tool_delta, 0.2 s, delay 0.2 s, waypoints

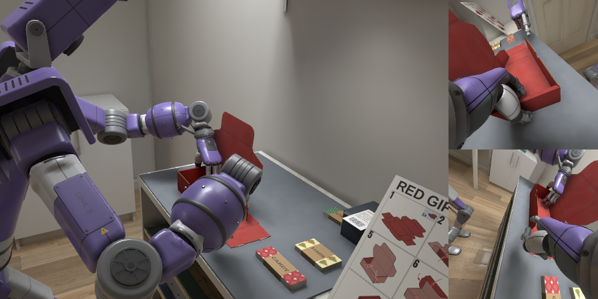R -1 541 779, -3 99 -12, -19 11 98, 0, tips 31 83 87, 27 144 97, 5 40 64, -10 37 59. L -57 565 1129, -17 98 -3, -54 -7 84, 42, tips 15 -19 124, 21 -76 126, 4 -76 125, -12 -76 122. Base. Camera 1411, 1 37 93, 100 -2 0

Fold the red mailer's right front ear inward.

R488510526505493492501t500500500i500500500m500500501r500500501 L501502508498501500502t500499500i500500500m500495502r500499500 B500500500
